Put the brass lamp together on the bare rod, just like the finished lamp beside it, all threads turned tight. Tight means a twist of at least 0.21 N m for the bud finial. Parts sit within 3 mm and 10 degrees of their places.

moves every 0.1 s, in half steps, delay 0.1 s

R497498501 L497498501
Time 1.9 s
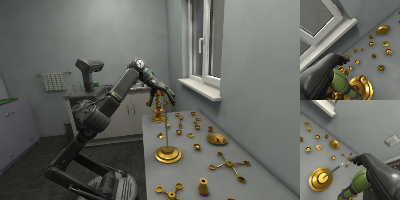C516 R511555427501600500600499505096t515488623i521606624m504606625r487607622l472604602e444551381 L510567544499600500400499494096t515512623i521394624m504394625r487393622l472396602e452549604

R497494501 L497494501
R497482501e500486500 L497484501e500486500
R497468501e500470500 L497468501e500470500
R497454501e502458501 L497456501e500460500
R497446501e503454503 L497448501e501454498
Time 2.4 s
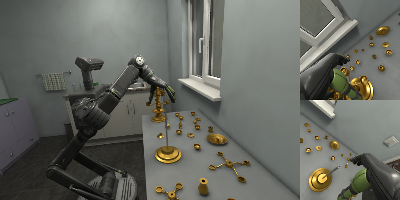C516 R511550427501600500600499505096t515488623i521606624m504606625r487607622l472604602e444548381 L510562544499600500400499494096t515512623i521394624m504394625r487393622l472396602e452545604

R497448501e503454503 L497448501e501456496
R497458503e502460501 L497458501e501462498
R497462503e502462501 L497462501e500462500
R497460501e502462501 L497460501e500462500
R497458501e502462501 L497458501e500462500
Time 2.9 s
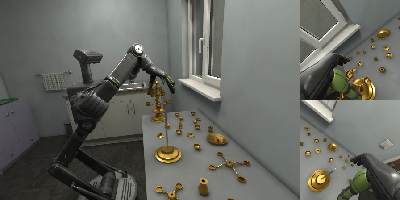C516 R511538427501600500600499505096t515488623i521606624m504606625r487607622l472604602e444536381 L510550544499600500400499494096t515512623i521394624m504394625r487393622l472396602e452534604

R497458501e502462501 L497460501e500462500
R497458501e502460501 L497458501e500460500
R497458501e500460500 L497458503e500460500
R497460501e500460500 L497460503e500462500
R497464501e500464500 L497464501e500466500
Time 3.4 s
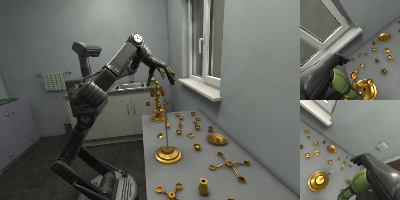C516 R511527427501600500600499505096t515488623i521606624m504606625r487607622l472604602e444525381 L510539544499600500400499494096t515512623i521394624m504394625r487393622l472396602e452523604

R497472503e499470497 L497474501e502470501
Re499482497 L497486501e501484503
R497496501
L497500501
hold
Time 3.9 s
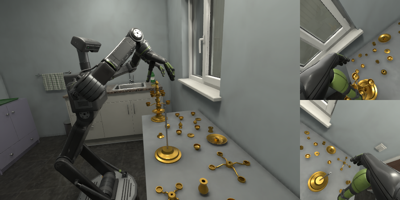C516 R511523427500600500600500505096t515488623i521606624m504606625r487607622l472604602e444519380 L510535544499600500400499494096t515512623i521394624m504394625r487393622l472396602e452517604

hold
R510486509
R523476520
R537468529
R542466533
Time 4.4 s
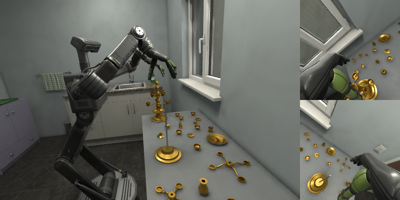C516 R514520430501600500600499505096t515488623i521606624m504606625r487607622l472604602e446518383 L510535544499600500400499494096t515512623i521394624m504394625r487393622l472396602e452517604

R542466533
R537466529
R530472524
R522478518
R510486509
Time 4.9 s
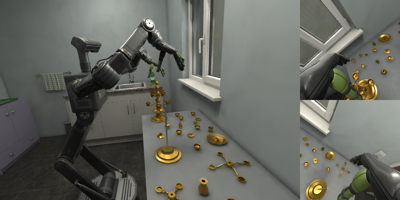C516 R525512437500600500600500505096t515488623i521606624m504606625r487607622l472604602e456511394 L510535544499600500400499494096t515512623i521394624m504394625r487393622l472396602e452517604

R501494503
hold
hold
hold
hold
R495496503
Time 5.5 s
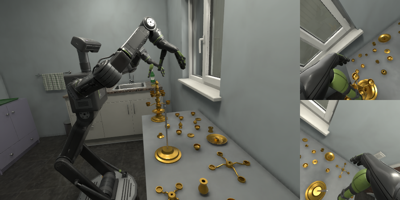C516 R526511438500600500600500505096t515488623i521606624m504606625r487607622l472604602e457510396 L510535544499600500400499494096t515512623i521394624m504394625r487393622l472396602e452517604

hold
hold
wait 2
R498500508503500499500
R501504517510500501500
R503510528518500504500
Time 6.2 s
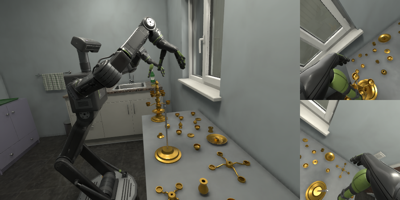C516 R526511438501600501600499505096t515488623i521606624m504606625r487607622l472604602e457510396 L510535544499600500400499494096t515512623i521394624m504394625r487393622l472396602e452517604

R503514541526500504500
R504518552532502506500
R503518562541502509500
R502518572548504514500e513528506
R499516580555506518500e513532506
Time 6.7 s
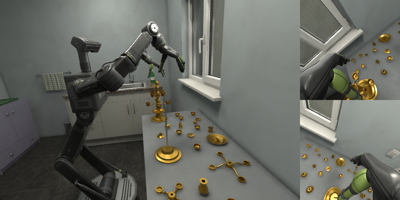C516 R527516451495596527600503505096t515488623i521606624m504606625r487607622l472604602e460515397 L510535544499600500400499494096t515512623i521394624m504394625r487393622l472396602e452517604

R498512583564508523500e515540507
R496504585572510532500e513546506
R494494582576512539500
R495484574581514548500
R499476563586516558500
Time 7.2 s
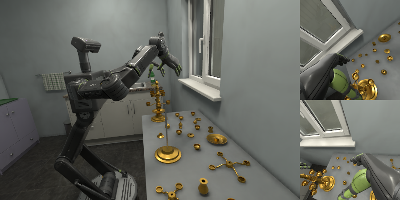C516 R527517475479560577596526506096t515488623i521606624m504606625r487607622l472604602e463526398 L510535544499600500400499494096t515512623i521394624m504394625r487393622l472396602e452517604

R503468547592518568500
R509460530595516577500
R514454509599514583500
R518450485602510582500
R515450461600506579500
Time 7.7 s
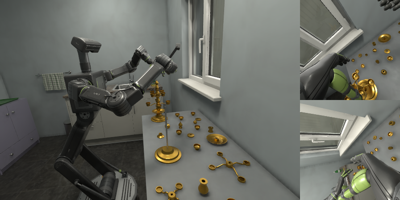C516 R529504487484465592566566536096t515488623i521606624m504606625r487607622l472604602e463545400 L510535544499600500400499494096t515512623i521394624m504394625r487393622l472396602e452517604

R513456435601504577500
R515468410602502575500e464584501
R516490392604498576500e460586506
R517514377606494575500e452584505
R516540368605494572500e446578504
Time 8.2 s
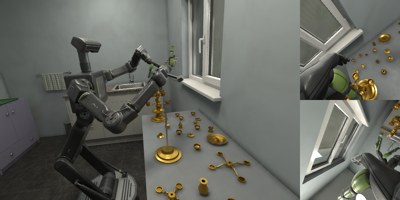C516 R536493465537411526524536590096t515488623i521606624m504606625r487607622l472604602e455566399 L510535544499600500400499494096t515512623i521394624m504394625r487393622l472396602e452517604

R510562366605492570500
R501584368606492568500
R493606372605494566500e429558500
R490630375605498566500e425546492
R488652374607500566500e423534485
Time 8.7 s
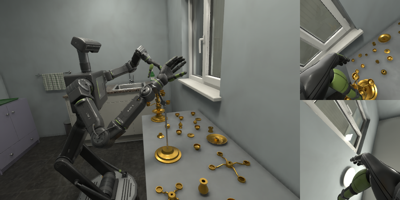C516 R541515426586464462519454587096t515488623i521606624m504606625r487607622l472604602e437584398 L510535544499600500400499494096t515512623i521394624m504394625r487393622l472396602e452517604

R482666381605502566500e423520477
R471664394599508564500e430506471
R462650410593512558500e437496469
R453634426586516553500e443488469
R444616440579518549500e449484471
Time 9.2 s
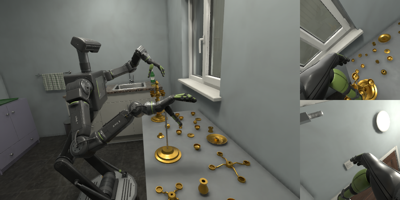C516 R534565395576560474564424513096t515488623i521606624m504606625r487607622l472604602e414588389 L510535544499600500400499494096t515512623i521394624m504394625r487393622l472396602e452517604

R438598452572522544500e454482474
R436582464565524540500e459482476
R439566474558522536500e465480478
R444554480551522531500e469478479
R448542485545520529500e475478481
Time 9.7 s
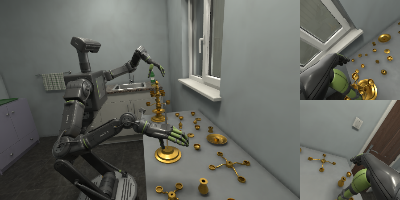C516 R519589385548588508583458464096t515488623i521606624m504606625r487607622l472604602e404584384 L510535544499600500400499494096t515512623i521394624m504394625r487393622l472396602e452517604

R453532489538518525500e480480485
R460524493531516521500e483484486
R468516496524514518500e487486487
R473510498517510514500e492488491
R482504498512506508500e494490494
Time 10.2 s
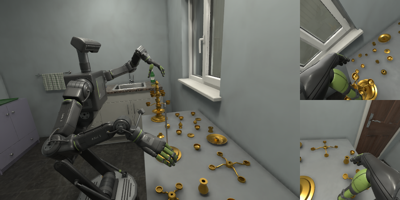C516 R507598383531589533581493442096t515488623i521606624m504606625r487607622l472604602e398579380 L510535544499600500400499494096t515512623i521394624m504394625r487393622l472396602e452517604

R489502501507504504500
hold
hold
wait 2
Rm500499500
Ri498500500m500485500r500492501l500499501
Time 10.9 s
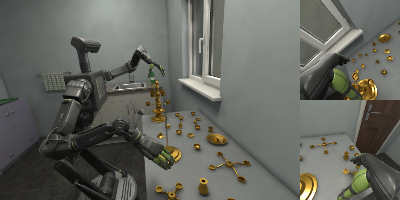C516 R505600383529588537579500439096t515488623i521606624m504606625r487607622l472604602e397578380 L510535544499600500400499494096t515512623i521394624m504394625r487393622l472396602e452517604

Ri496500500m500453485r500462496l502480507
Ri495500500m501446465r502438471l505448498
Rm502461454r502449450l507439471
Ri498500500m502484466r503477453l505462452
Rl502489465
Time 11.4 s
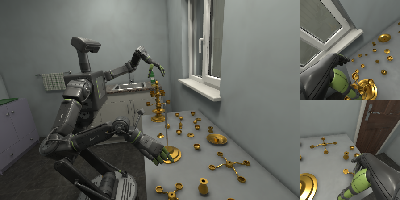C516 R505600383529588537579500439071t515488623i516604624m506545579r490540575l479538576e397578380 L510535544499600500400499494096t515512623i521394624m504394625r487393622l472396602e452517604

Rl500501484
Rr500500498
R498498508500496500500t500511501i500489501r500500499l500500497
R497498516500490500500i500489502
R498502533500486500500t500514501i500486501
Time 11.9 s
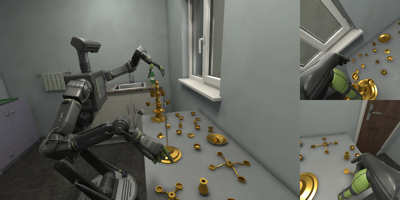C516 R505600384528588538580500441061t515494624i515598625m506543575r490540567l478539560e397578380 L510535544499600500400499494096t515512623i521394624m504394625r487393622l472396602e452517604

R497504556500484500500t500512500i500488500
R492506575500484500500t500512500i500489500
R490510589500484500500t500511500i500490500
R487512599500482500500t500509500i500493500m500500499r500500499
R484512602500482500500t500502500i500497500
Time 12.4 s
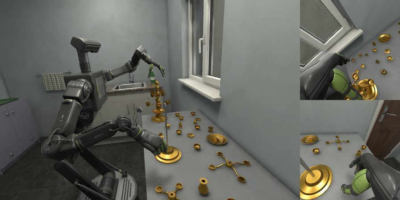C516 R503602402522589541588500453034t515513625i515580626m506543575r490540566l478539560e397580381 L510535544499600500400499494096t515512623i521394624m504394625r487393622l472396602e452517604

R478512600500484500500t500502500i500495500
R472514598503484499500t501513498i501484497m500500498r500500498l501501498
R472516598503482499500t500501500i500501500m500500501r500500501l501500500
R475518597500482500500r500500501l500500501
R483518598500480500500i499509501
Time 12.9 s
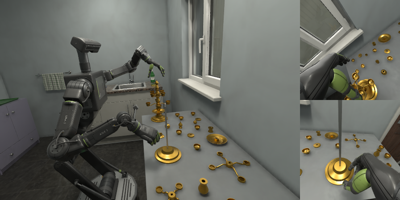C516 R497607429515588544595500468023t515520624i516573625m506543574r490540566l479539559e398586386 L510535544499600500400499494096t515512623i521394624m504394625r487393622l472396602e452517604

R492520601500478500500t500497500
R505520601500476500500
R516520598500476500500
R526520595500476500500
R532520595500476500500
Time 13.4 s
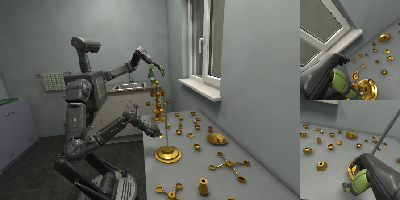C516 R498613456505589546599500488030t515515624i515578625m506543575r490540566l478539560e407594395 L510535544499600500400499494096t515512623i521394624m504394625r487393622l472396602e452517604

R535522591503476499500
R537524588503476499500
R535524581500478500500
R530524569500480500500
R521526551501482498500
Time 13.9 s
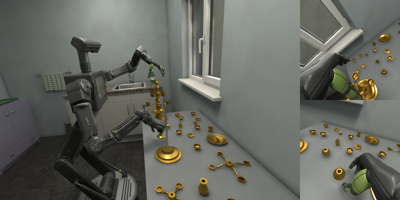C516 R507620479494588546599501510030t515515624i515578625m506543575r490540566l478539560e424599409 L510535544499600500400499494096t515512623i521394624m504394625r487393622l472396602e452517604

R512526533501486498500
R505518518501492498500
R500508506
hold
R498498499500500500500
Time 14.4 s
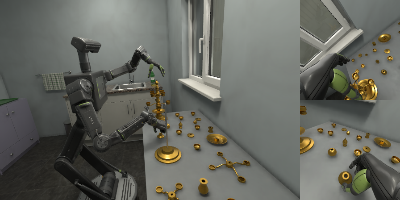C516 R510625486491588546598500519030t515515624i515578625m506543575r490540566l478539560e429600415 L510535544499600500400499494096t515512623i521394624m504394625r487393622l472396602e452517604

hold
R499504502t500506500i500495500
R498514508
R499522510501500498500t500505500i500495500
R499524508t500504500i500494500
R499522504t500504500
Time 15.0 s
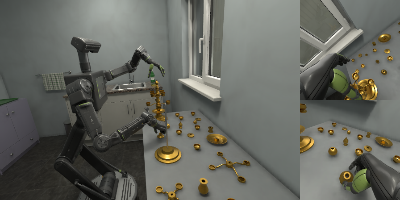C516 R510628488491588546598500519023t515521624i515574626m506543575r490540566l478539560e429601416 L510535544499600500400499494096t515512623i521394624m504394625r487393622l472396602e452517604

R499514502t500504500i500494500
R499506502t500504500i500494500
Rt499504500i500494500
Rt500504500i500499500
Rt500505500
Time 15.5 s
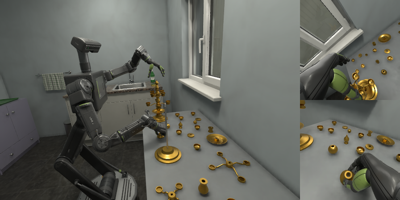C516 R510632488492588546598499519013t515526624i515566626m506543575r490540566l478539560e428601417 L510535544499600500400499494096t515512623i521394624m504394625r487393622l472396602e452517604

Rt500505499i501492498m500500499
Rt501512496i502483495m500500497r500500497l501500498
Rt502519493i504476491
Rt502521493i504478492m500500497r500500497l501500497
Rt502522493m500500497r500500497
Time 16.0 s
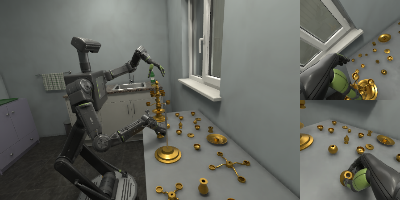C516 R510632488492588546598499519010t515528624i515562625m507543572r490540564l479539558e428601417 L510535544499600500400499494096t515512623i521394624m504394625r487393622l472396602e452517604

Ri503478492m500500497r500500497l501500497
Rt502523493m500500497r500500497
Rt503523492i504477491m500500497r500500497l500500498
Rt503524492m500500497r500500497l500500498
R499498497m500500497l500501498
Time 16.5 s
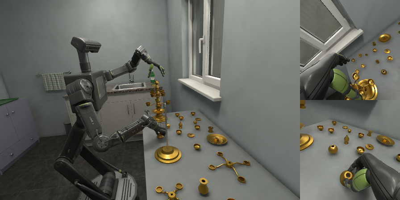C516 R510632488492588546598499519009t515528624i515562625m507544567r491540559l479539554e428601417 L510535544499600500400499494096t515512623i521394624m504394625r487393622l472396602e452517604

Rm500500497r499501498
hold
Rm500501498r499501499l500501499
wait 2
R498496499r500502499l500501499
R498492499
R498488499
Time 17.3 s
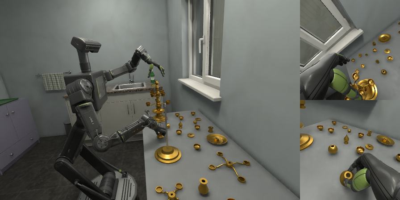C516 R510632488492588546598499519010t515529624i515562625m507545563r490541556l478541551e428601417 L510535544499600500400499494096t515512623i521394624m504394625r487393622l472396602e452517604

R500484500
R500480500
R498476499
R499468497
R499458496500502500500
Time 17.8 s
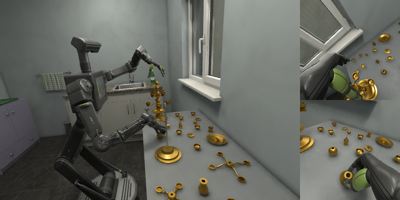C516 R510628488492588546598499519010t515529624i515562625m507545563r490543556l478542551e429600417 L510535544499600500400499494096t515512623i521394624m504394625r487393622l472396602e452517604

R500442494
R497428489
R499414479
R499404470
R499400464
